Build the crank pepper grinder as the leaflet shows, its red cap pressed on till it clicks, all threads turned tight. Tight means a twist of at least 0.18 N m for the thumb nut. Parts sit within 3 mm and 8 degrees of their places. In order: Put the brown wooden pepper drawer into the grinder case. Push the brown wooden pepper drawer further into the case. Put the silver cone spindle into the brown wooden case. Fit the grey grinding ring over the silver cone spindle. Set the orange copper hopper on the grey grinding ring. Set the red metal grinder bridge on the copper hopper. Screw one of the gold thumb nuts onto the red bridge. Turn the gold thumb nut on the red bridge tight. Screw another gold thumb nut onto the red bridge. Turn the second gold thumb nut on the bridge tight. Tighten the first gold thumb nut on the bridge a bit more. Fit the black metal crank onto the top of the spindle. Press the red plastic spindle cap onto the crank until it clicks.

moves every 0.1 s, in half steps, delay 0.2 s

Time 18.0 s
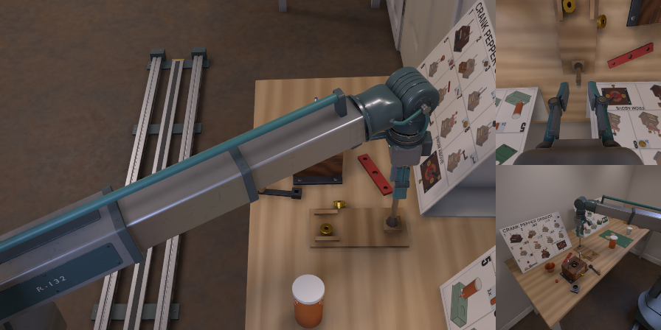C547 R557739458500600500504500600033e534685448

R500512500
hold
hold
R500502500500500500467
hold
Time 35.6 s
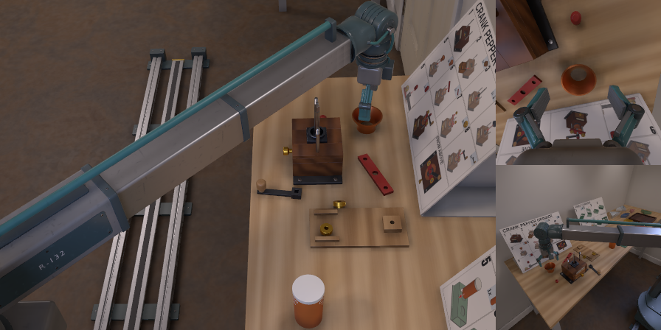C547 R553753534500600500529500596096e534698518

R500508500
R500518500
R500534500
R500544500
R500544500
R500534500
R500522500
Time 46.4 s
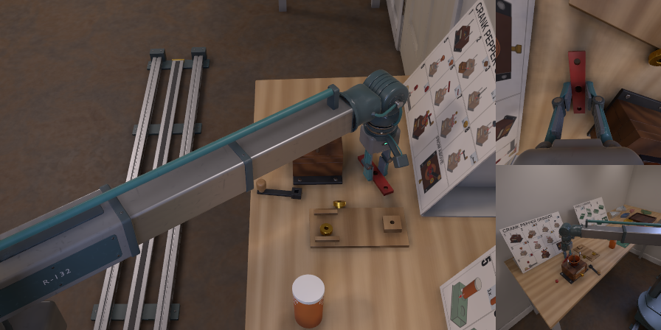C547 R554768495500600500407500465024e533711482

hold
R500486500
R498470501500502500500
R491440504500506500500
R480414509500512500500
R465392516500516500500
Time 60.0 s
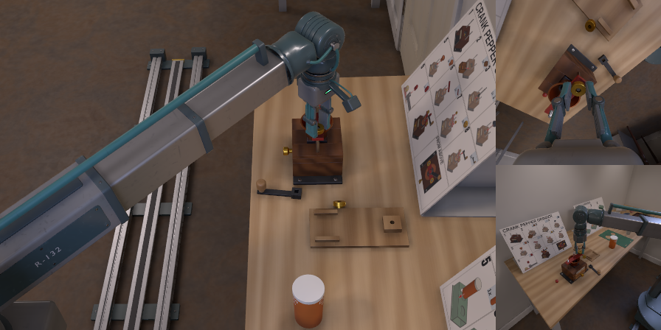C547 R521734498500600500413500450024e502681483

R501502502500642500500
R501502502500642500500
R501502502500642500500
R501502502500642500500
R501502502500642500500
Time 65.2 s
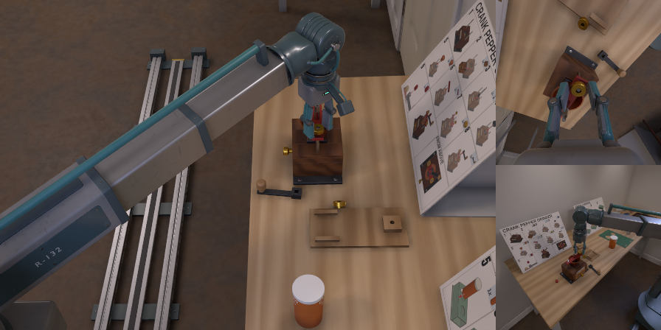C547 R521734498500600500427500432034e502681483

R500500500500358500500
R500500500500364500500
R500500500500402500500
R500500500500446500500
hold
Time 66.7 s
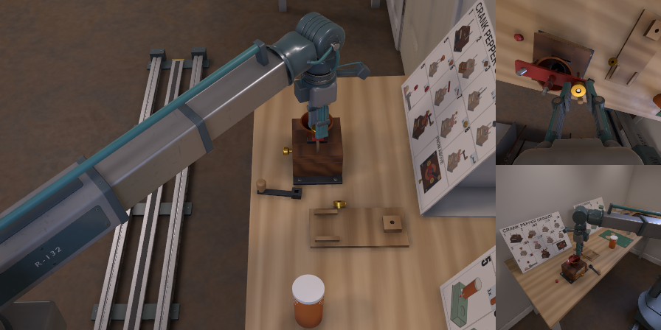C547 R521734498500600500530500404024e502681483

R500500500500636500500
R500500500500642500500
R500500500500644500500
R500500500500644500500
R500500500500644500500
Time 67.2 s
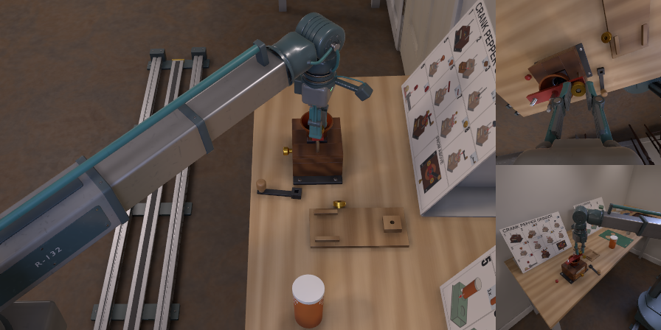C547 R521734498500600500446500416024e502681483

R500500500500644500500
R500500500500644500500
R501500502500644500500
R501500502500644500500
R501500502500644500500
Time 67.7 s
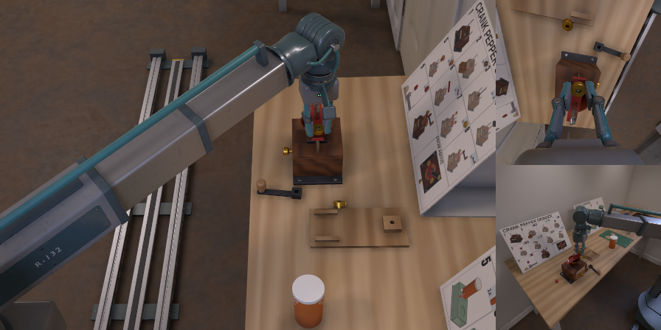C547 R521734498500600500400500504024e502681483

R501500502500642500500
R501500502500642500500
R501500502500644500500
R503500501500644500500
R503500501500644500500
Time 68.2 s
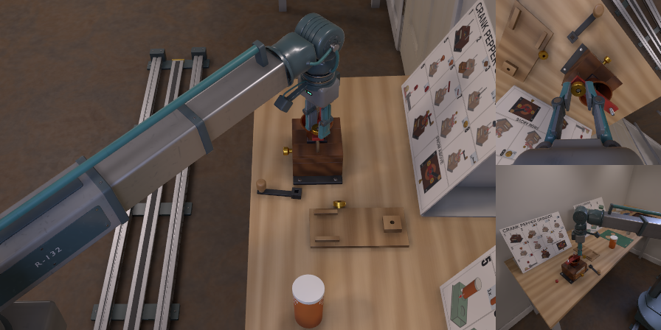C547 R521734498500600500451500587024e502681483

R503500501500644500500
R503500501500644500500
R502500499500644500500
R502500499500644500500
R502500499500644500500
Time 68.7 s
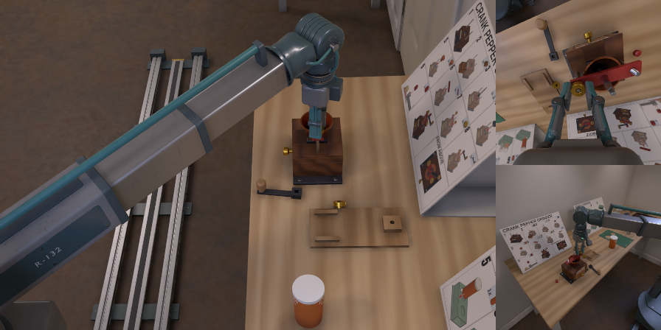C547 R521734498500600500550500587024e502681483

R502500499500644500500
R502500499500644500500
R502500499500644500500
R502500499500644500500
R502500499500636500510
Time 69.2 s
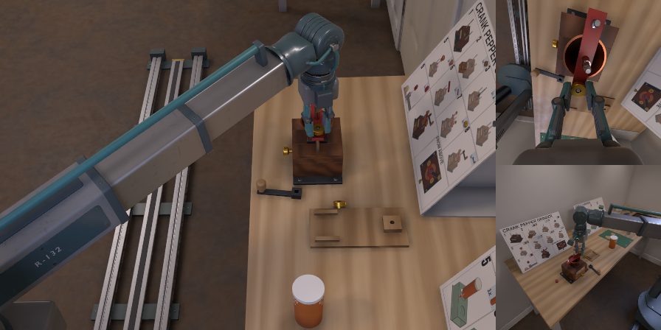C547 R521735498500600500600500502024e502681483

R502500499500598500500
hold
hold
hold
hold
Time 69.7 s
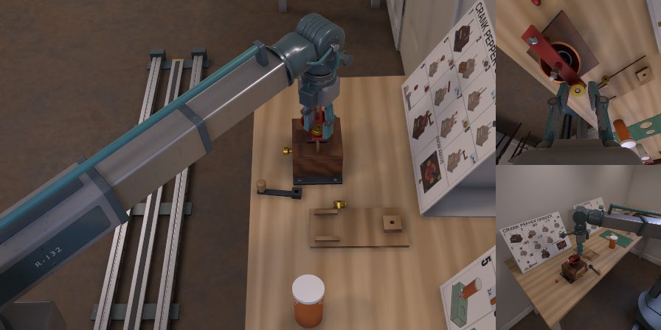C547 R522735498500600500576500435035e502681483

hold
R498500501500456500500
R498500501500410500500
R500500500500374500500
R500500500500362500500
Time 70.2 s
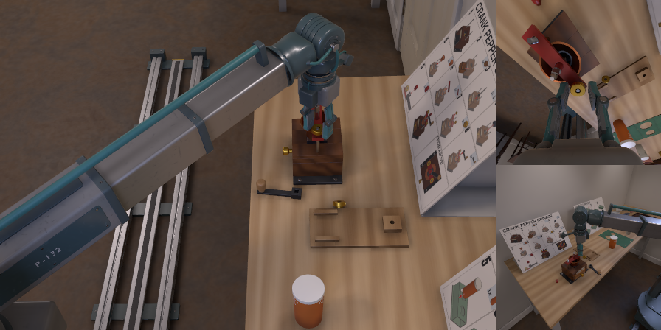C547 R521735498500600500587500451035e502681483

R500500500500358500500
R500500500500356500500
R500500500500356500500
R500500500500356500500
R500500500500356500500
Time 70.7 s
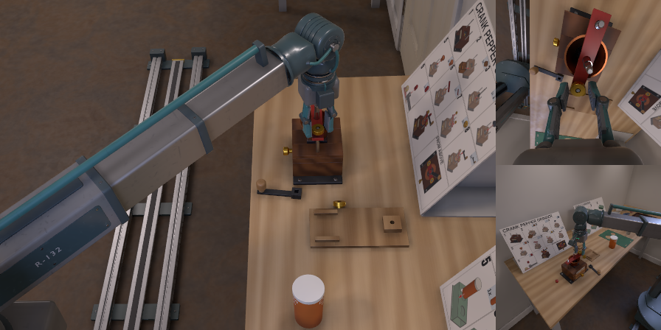C547 R521735498500600500588500547035e502681483

R500500500500356500500
R500500500500356500500
R500500500500356500500
R500500500500358500500
R500500500500358500500
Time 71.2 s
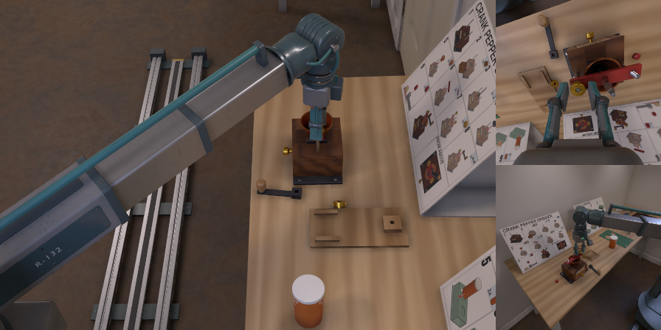C547 R521735498500600500505500600035e502681483

R500500500499356498500
R500500500499356498500
R500500500500356500500
R500500500500356500500
R500500500500356500500
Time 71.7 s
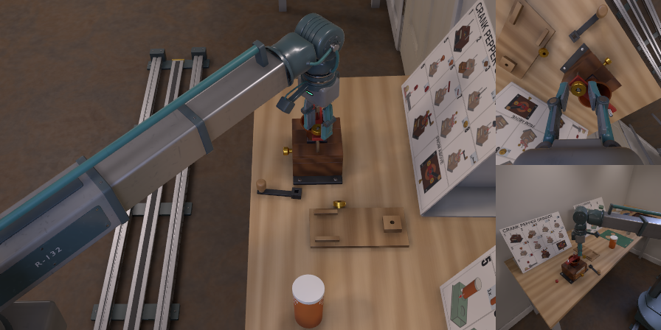C547 R521735498500600500417500556035e502681483

R500500500500356500500
R500500500500358500500
R500500500500358500500
R500500500500356500500
R500500500500356500500
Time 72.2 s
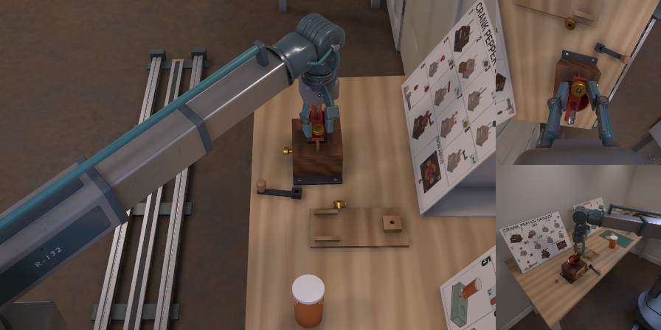C547 R521735498500600500414500449035e502681483

R500500500500356500500
R500500500500356500500
R500500500500356500500
R500500500500364500500
R500500500500402500500
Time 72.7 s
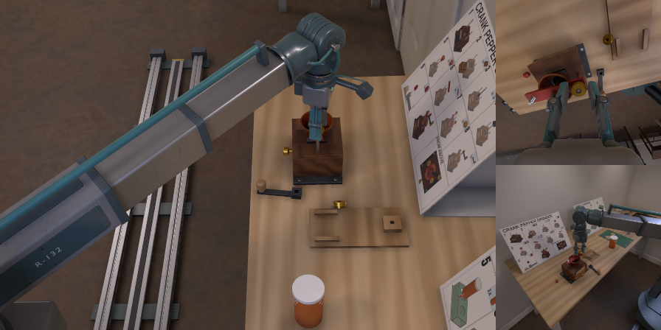C547 R522735498500600500490500401035e502681483

hold
hold
R500500500502494499478
hold
R500500500500500500500
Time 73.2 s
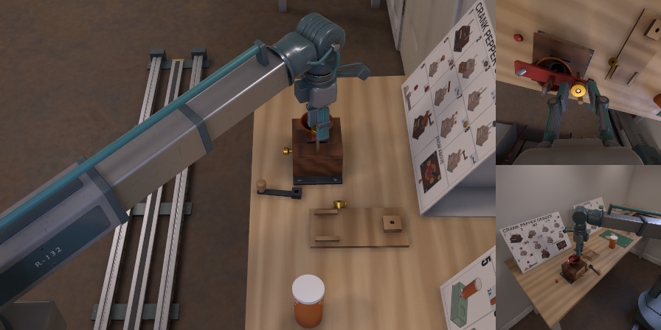C547 R522735498500600500532500405035e502681483

hold
R500500500
hold
hold
hold
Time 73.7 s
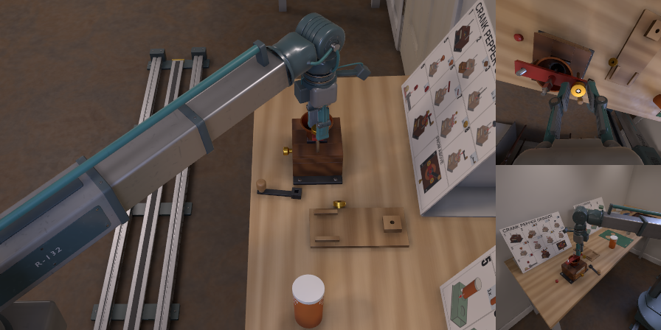C547 R522735498500600500532500405026e502681483

hold
hold
R500500500500508500500
R500500500500546500500
R500500500500590500500
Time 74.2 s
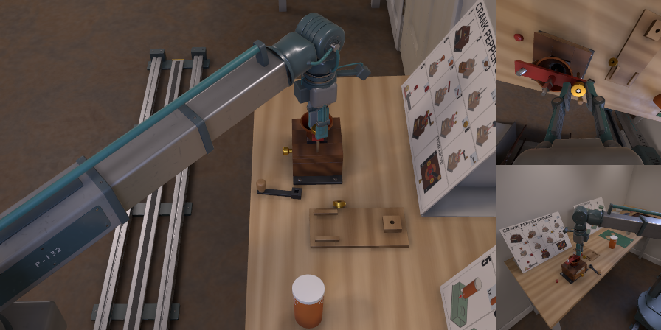C547 R522735498500600500531500405025e502681483

R500500500500622500500
R500500500500636500500
R500500500500642500500
R500500500500644500500
R500500500500644500500
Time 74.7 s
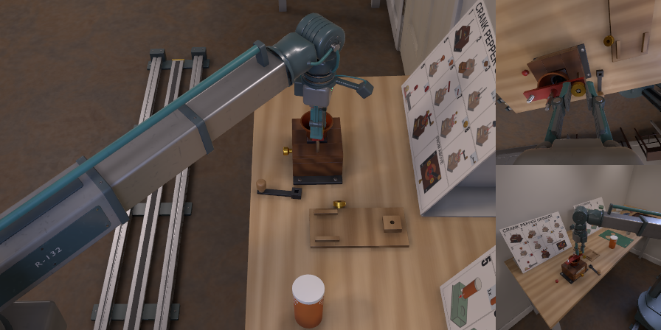C547 R521735498500600500455500411025e502681483

R500500500500644500500
R500500500500644500500
R501500502500644500500
R501500502500644500500
R501500502500642500500
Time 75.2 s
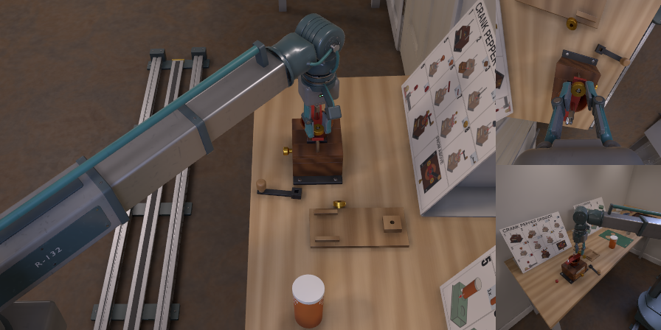C547 R521735498500600500400500493025e502681483

R501500502500642500500
R501500502500644500500
R501500502500644500500
R503500501500644500500
R503500501500644500500
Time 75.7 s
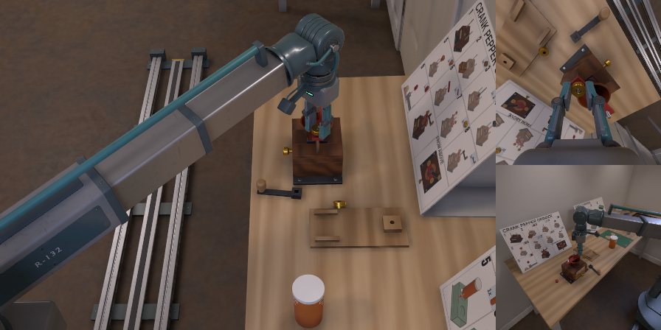C547 R521735498500600500451500587025e502681483

R503500501500644500500
R503500501500644500500
R503500501500644500500
R503500501500644500500
R502500499500644500500
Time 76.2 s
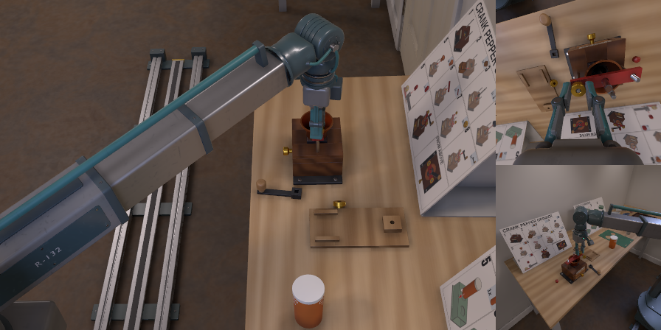C547 R521735498500600500540500591025e502681483

R502500499500644500500
R502500499500644500500
R502500499500644500500
R502500499500644500500
R502500499500644500500
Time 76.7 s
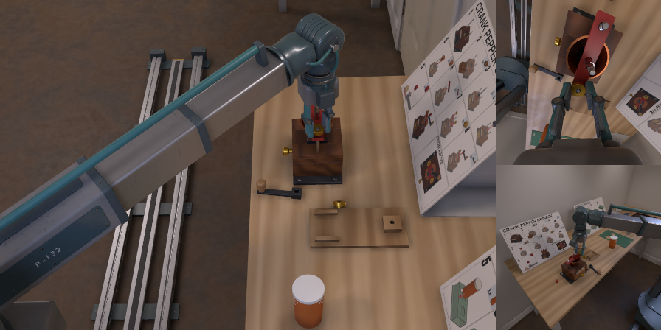C547 R521735498500600500599500512025e502681483

R502500499500636500510
R502500499500598500500
hold
R500500500500520500500
hold
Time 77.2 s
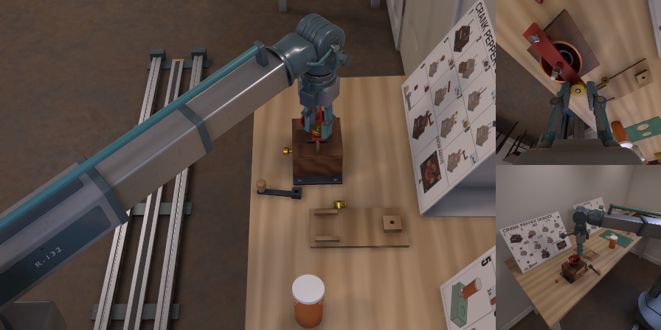C547 R522735498500600500577500436035e502681483

hold
hold
R500500500500454500500
R500500500500408500500
R500500500500374500500
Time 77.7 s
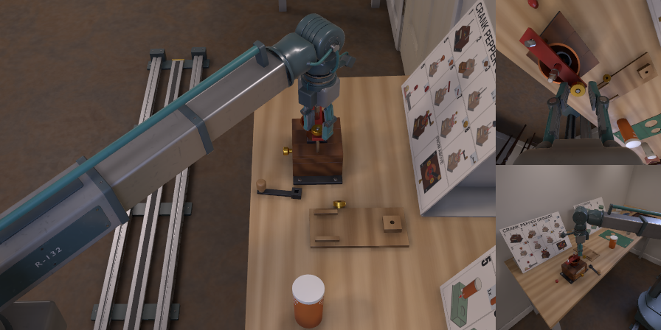C547 R522735498500600500578500438035e502681483

R500500500500362500500
R500500500500358500500
R500500500500356500500
R500500500500356500500
R500500500500356500500
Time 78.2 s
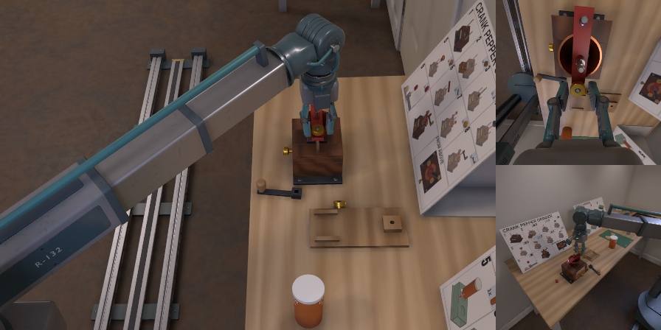C547 R522735498500600500596500528035e502681483

R500500500500356500500
R500500500500356500500
R500500500500358500500
R500500500500358500500
R500500500500358500500
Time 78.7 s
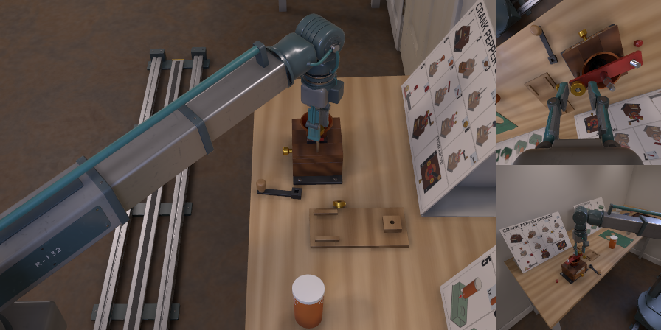C547 R522735498500600500525500597035e502681483

R500500500500356500500
R500500500500356500500
R500500500500356500500
R500500500500356500500
R500500500500356500500
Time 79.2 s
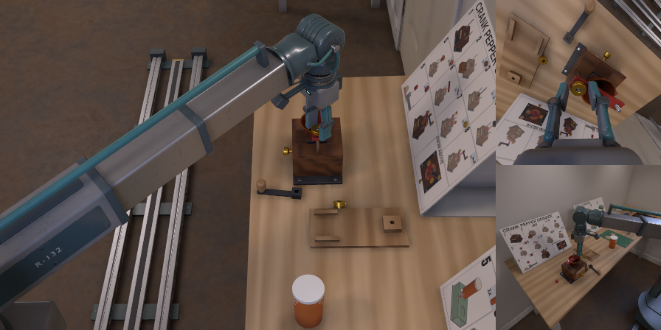C547 R522735498500600500430500572035e502681483

R500500500500356500500
R500500500500356500500
R500500500500356500500
R498500501500358500500
R498500501500358500500
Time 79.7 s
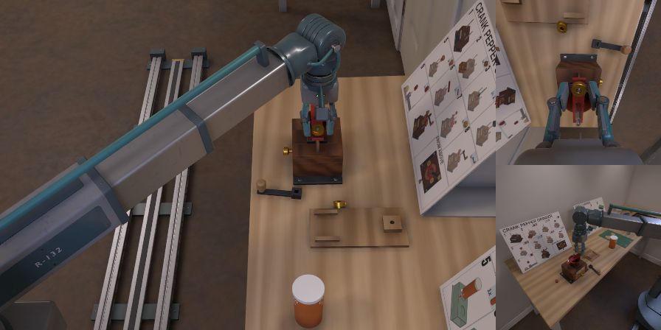C547 R522735498499600500403500477035e502681483

R500500500502356499500
R500500500502356499500
R500500500500356500500
R500500500500356500500
R500500500500364500500
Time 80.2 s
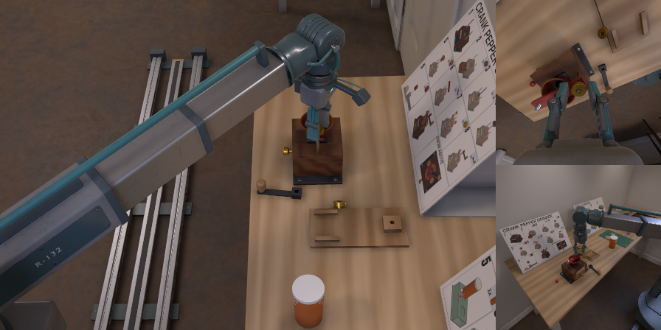C547 R521735498500600500469500405035e502681483

R500500500500402500500
hold
R500500500500480500500
R500500500500494500478
hold
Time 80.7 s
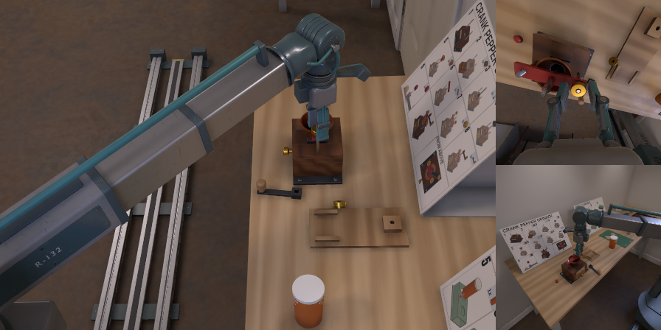C547 R521735498500600500532500405035e502681483

hold
hold
hold
hold
R500500500500508500500
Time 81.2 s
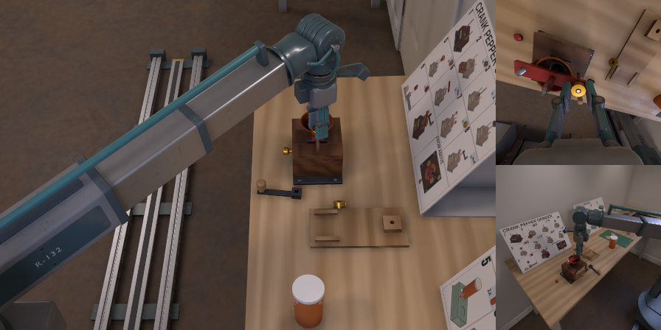C547 R521735498500600500532500405025e502681483

R500500500500546500500
R500500500500590500500
R500500500500624500500
R500500500500638500500
R500500500500642500500
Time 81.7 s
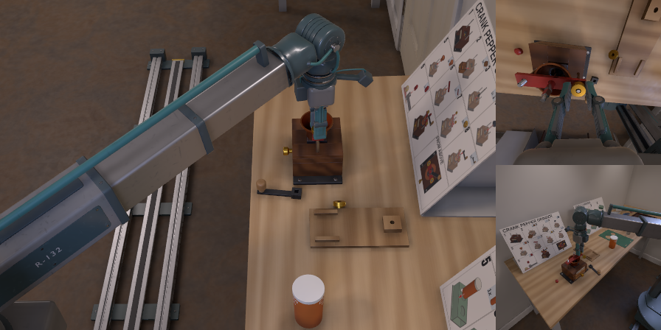C547 R521735498500600500493500400024e502681483

R500500500500642500500
R500500500500642500500
R500500500500644500500
R500500500500644500500
R500500500500644500500
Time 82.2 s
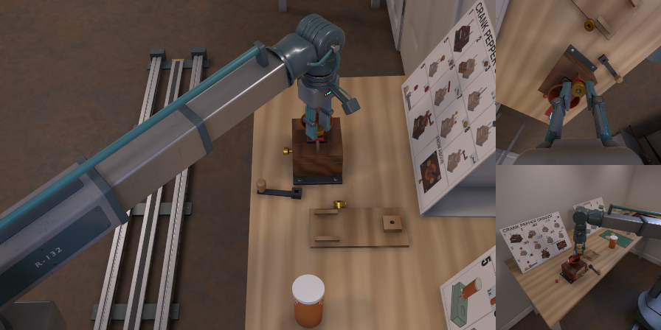C547 R521735498500600500411500454024e502682483

R501500502500644500500
R501500502500644500500
R501500502500644500500
R501500502500644500500
R501500502500644500500
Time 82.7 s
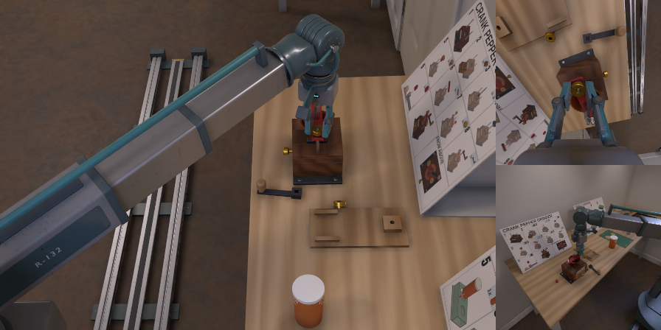C547 R521735498500600500415500552024e502682483

R503500501500644500500
R503500501500644500500
R503500501500642500500
R503500501500642500500
R503500501500644500500
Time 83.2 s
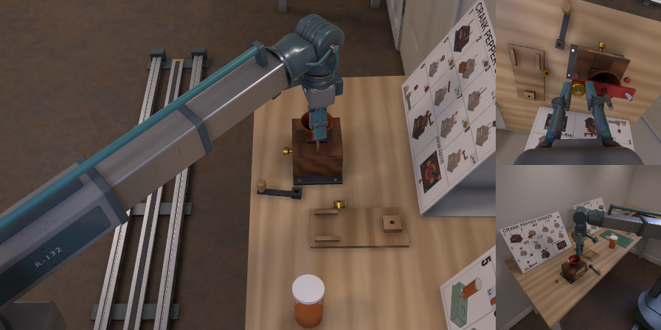C547 R521735498500600500501500600024e502682483

R502500499500644500500
R502500499500644500500
R502500499500644500500
R502500499500644500500
R502500499500644500500
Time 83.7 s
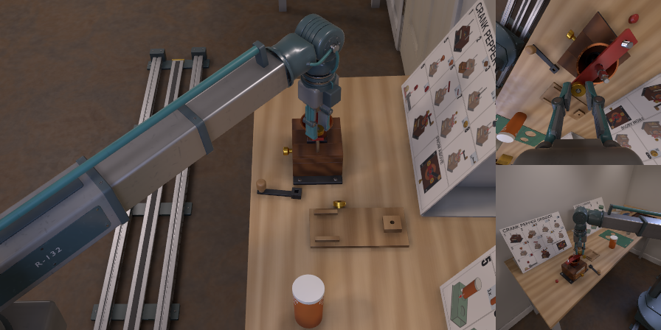C547 R521735498500600500586500551024e502682483

R502500499500644500500
R502500499500644500500
R502500499500636500510
R502500499500598500500
R500500500500554500500
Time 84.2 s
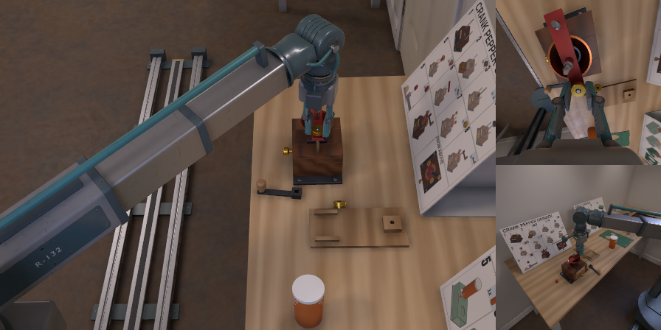C547 R521735498500600500589500454024e502682483

hold
hold
hold
hold
hold
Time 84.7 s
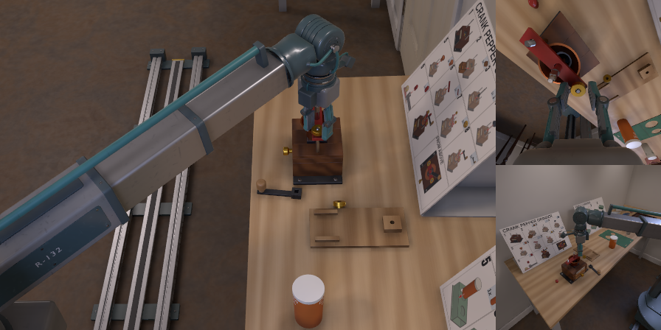C547 R521735498500600500575500434035e502682483

R500500500500454500500
R500500500500408500500
R500500500500374500500
R500500500500362500500
R500500500500358500500
R500500500500356500500
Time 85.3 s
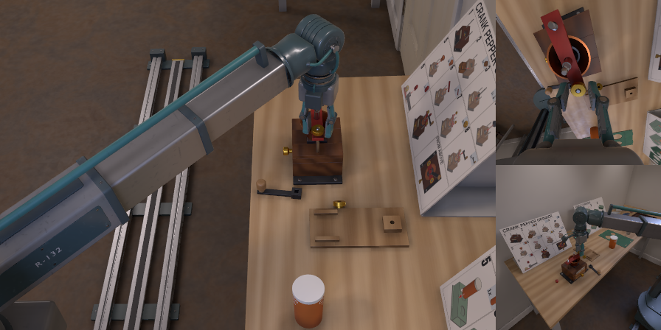C547 R521735498500600500599500488035e502682483

R500500500500356500500
R500500500500356500500
R500500500500358500500
R500500500500358500500
R500500500500356500500
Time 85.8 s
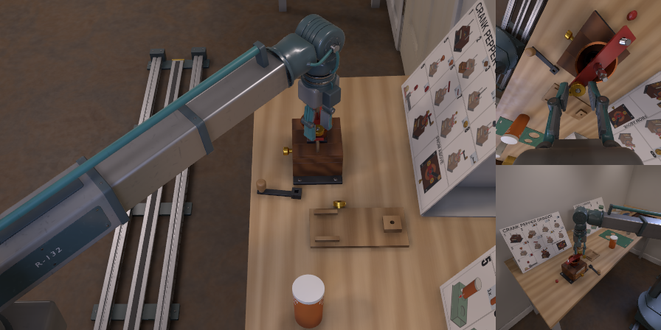C547 R521735498500600500562500579035e502682483

R500500500500356500500
R500500500500356500500
R500500500500356500500
R500500500500356500500
R500500500500356500500
